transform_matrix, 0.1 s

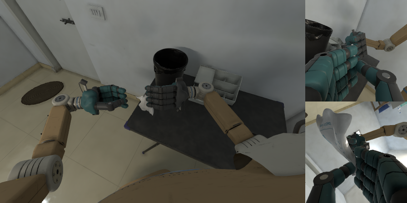R 468 -161 978, 24 97 0, -84 21 51, 0, tips 0 -14 179, 43 6 185, 14 6 185, -14 6 185, -43 5 185. L 497 -21 974, -25 -97 0, -90 24 37, 0, tips 0 10 180, 43 -7 183, 14 -7 183, -14 -7 183, -43 -7 183. Camera 89 -27 1488, 55 -20 -81, -35 -94 0
right matrix: -0.491 -0.837 0.244 0.468 0.123 0.211 0.970 -0.161 -0.863 0.506 -0.001 0.978; gripper: 0.000; thumb: 0.000 -0.014 0.179; index: 0.043 0.006 0.185; middle: 0.014 0.006 0.185; ring: -0.014 0.006 0.185; little: -0.043 0.005 0.185
left matrix: 0.359 -0.898 -0.254 0.497 -0.096 0.235 -0.967 -0.021 0.928 0.372 -0.002 0.974; gripper: 0.000; thumb: 0.000 0.010 0.180; index: 0.043 -0.007 0.183; middle: 0.014 -0.007 0.183; ring: -0.014 -0.007 0.183; little: -0.043 -0.007 0.183

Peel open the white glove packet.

right matrix: -0.490 -0.837 0.244 0.468 0.123 0.211 0.970 -0.161 -0.863 0.506 0.000 0.978; gripper: 0.001; thumb: 0.000 0.011 0.166; index: 0.043 -0.008 0.178; middle: 0.014 -0.008 0.178; ring: -0.014 -0.008 0.178; little: -0.043 -0.008 0.178
left thumb: 0.000 0.009 0.179; index: 0.043 -0.006 0.183; little: -0.043 -0.006 0.183
